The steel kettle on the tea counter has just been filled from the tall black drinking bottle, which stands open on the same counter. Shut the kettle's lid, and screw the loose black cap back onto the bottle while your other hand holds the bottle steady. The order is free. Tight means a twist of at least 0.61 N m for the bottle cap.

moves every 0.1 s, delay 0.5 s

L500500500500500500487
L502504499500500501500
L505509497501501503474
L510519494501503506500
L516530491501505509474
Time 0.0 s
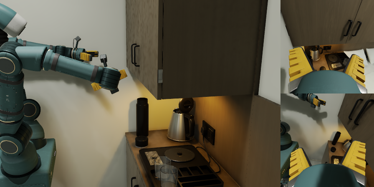C515 R470568554489524596590462520087e394538501 L440556657599508488488504401087e313543633

L520538488502506511500
L523543487503506513484
L524546486503506514500
L524547486503507514483
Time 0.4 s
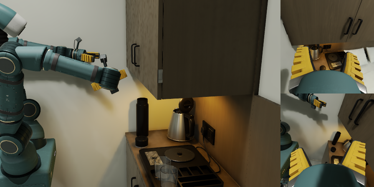C515 R470568554489524596590462520087e394538501 L442561656598513486486504401063e316542634

L523546486503507513500
L524547486503507514485
L524547485503506514500
L524546486503506514488
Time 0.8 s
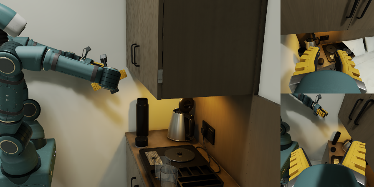C515 R470568554489524596590462520087e393538501 L452579650592532478476504403037e329538640

L524544486503506514500
L524544487502506513500
L529539489503503510500
L534529492503499505500
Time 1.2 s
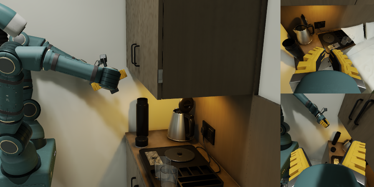C515 R470568554489524596590462520087e393538501 L463599644581551471465502406012e348536648

L541518496503494500500
L547508500504489496500
L552501503505486492500
L554498504505485490500
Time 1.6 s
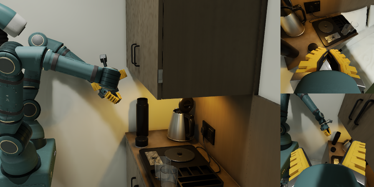C515 R470568554489524596590462520087e393538501 L474618639568566467458498409000e370539655

L554497506504484490500
L555496505504484490500
L555496505505484490500e540520488
L553497505505485490500e540521485
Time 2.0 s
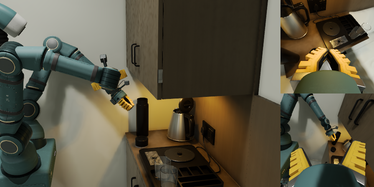C515 R470568554489524596590462520087e393538501 L494623638574564481471505404000e388545656

L554497505504485489500e541525482
L553497506504484489500e540528480
L551497505505485490500
L546496504504486491500
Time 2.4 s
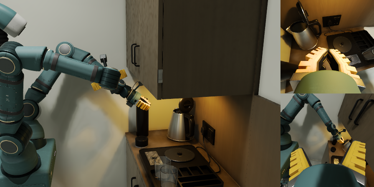C515 R470568554489524596590462520087e393538501 L518622640584554502494513401000e406553653

L536497503503489493500
L524498503502492495500
L512497503502496497500
hold
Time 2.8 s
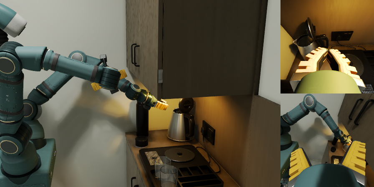C515 R470568554489524596590462520087e393538501 L541622642588541524518519403000e423565644

L500499501
hold
hold
hold
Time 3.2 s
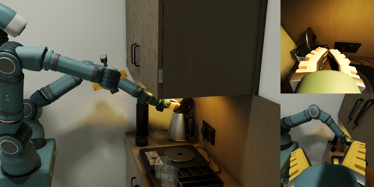C515 R470568554489524596590462520087e393538501 L553621643587533536531520407000e432574638

L506500503
L514501506
L524503510
L531504513
L528504517
L520503520
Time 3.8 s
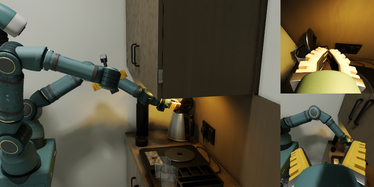C515 R470568554489524596590462520087e394538501 L553621643587533536531520407000e433575638

L507500525
L496499529
L490499531499499500500
L490501532499498501500
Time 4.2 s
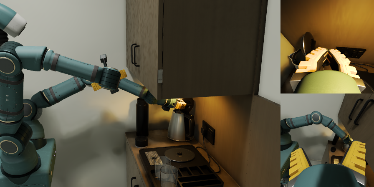C515 R470568554489524596590462520087e393538501 L564622648587533536531520407000e440588636

L495503531499498502500
L498504532499497503500
L497508532498496504500
L495509530498496504500
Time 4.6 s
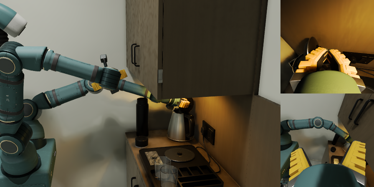C515 R470568554489524596590462520087e394538501 L565623659587533536531520407000e439590642

L494511525499497503500
L494513518500498502500
L496513509
L498512504
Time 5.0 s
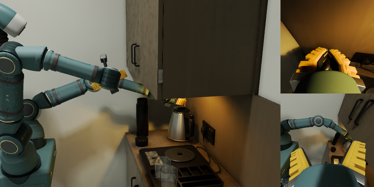C515 R470568554489524596590462520087e394538501 L563624673585536539534520408000e439593648

L499511501499499500500
L499510500
L500511500500500501500
L500511500
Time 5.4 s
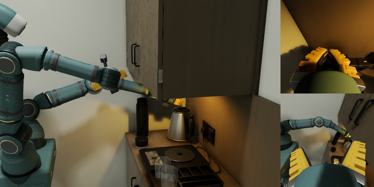C515 R470568554489524596590462520087e394538501 L560629683581540542537520409000e438595651

hold
hold
hold
L500506499
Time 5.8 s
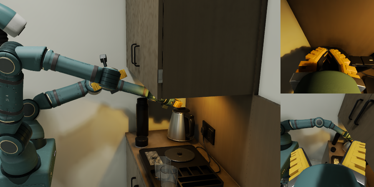C515 R470568554489524596590462520087e394538501 L560632684581540542538519409000e438596651

L500502499500500502510
L500494498500501501507
L498487497501502501513
L495485492501504502500
L491489487501508503516
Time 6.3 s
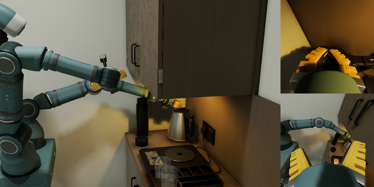C515 R470568553489524596590462520087e394538501 L560632684582540542538519409000e438596651

L487497481502512504500
L483505477503515504525
L481509474503516505500
L480510472502517506506
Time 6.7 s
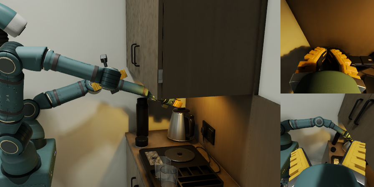C515 R470568554489524596590462520087e394538501 L559629683582541541536520409007e437592652

L480511472502518506500e487481503
L481511474502517505508e490482497
L482511474502516505500e495480482
L482509474503516505504e499479471
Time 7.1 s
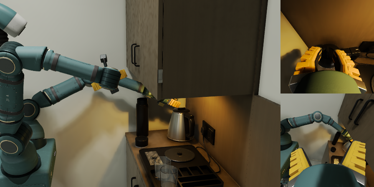C515 R470568554489524596590462520087e394538501 L553629674586544527517525405034e430581655

L482509476503515506500e499482471
L480511479502513507503e498486477
L479514484502511510500
L480514489502508513504
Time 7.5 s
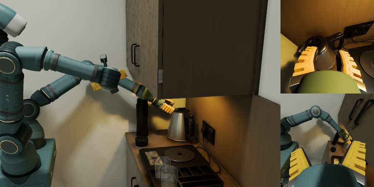C515 R470568554489524596590462520087e394538501 L545633662586551506490528405051e426573653

L480515493503505515500
L480516498504502517504
L479516501504501518500
L479516501504501518504
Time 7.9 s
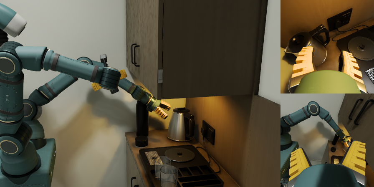C515 R470568554489524596590462520087e394538501 L537637652581559491468530410061e426567642

L480516500504501518500
L480516500503501518504
L480516500503501518500
L479517501504501518505
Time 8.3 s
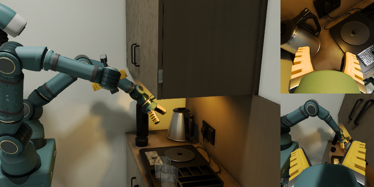C515 R470568554489524596590462520087e394538501 L528644650564576489455525414072e428565629

L479516500504501518500
L480516500504501517500
L481515501503501517500
L483513500503500515500
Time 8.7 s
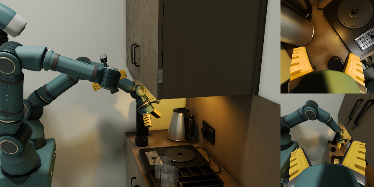C515 R470568554489524596590462520087e394538501 L519651650541591492449516416081e431569621

L487510500502500511500
L491507499502501508500
L495504501
L498502500500500502500
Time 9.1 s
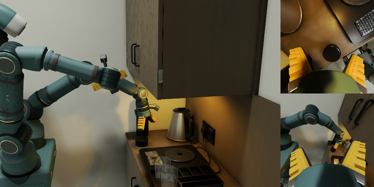C515 R470568554489524596590462520087e394538501 L510658650516599497444507417086e435575615

hold
hold
L500505500
L499512499
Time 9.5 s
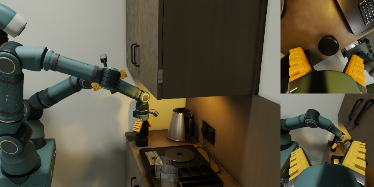C515 R470568554489524596590462520087e394538501 L505662650500600500443500418086e437578614

L499521499
L498528499
L498530500
L499527500
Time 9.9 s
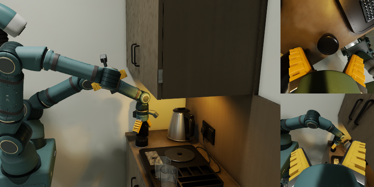C515 R470568554489524596590462520087e394538501 L504662650500600500444500417086e437578614

L500520500
L500512500
L500506500
hold
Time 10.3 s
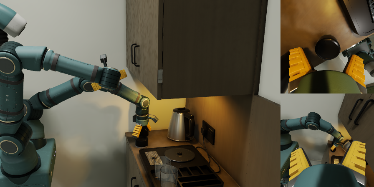C515 R470568554489524596590462520087e394538501 L504672650499600500444500417086e439583614

hold
L500499499500500499460
L500499499500500500460
L500500500500500500460
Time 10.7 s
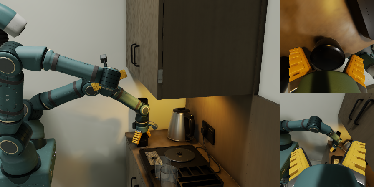C515 R470568554489524596590462520087e394538501 L504679650499600500443500417086e441587615

hold
L500500500500500500460
L500499500500500500490
L501499500500500500490
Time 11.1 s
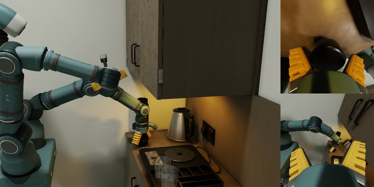C515 R470568554489524596590462520087e394538501 L504680650500600500443500418086e441586614

L500500500500500500490
hold
L500500500
hold
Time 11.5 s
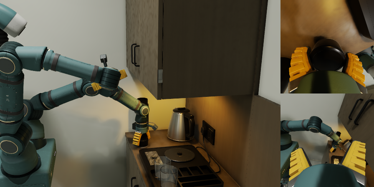C515 R470568554489524596590462520087e394538501 L504680650500600500443500418075e441586615

hold
hold
R501504505501500501500 L500495500
R503510510502500502500 L498489500
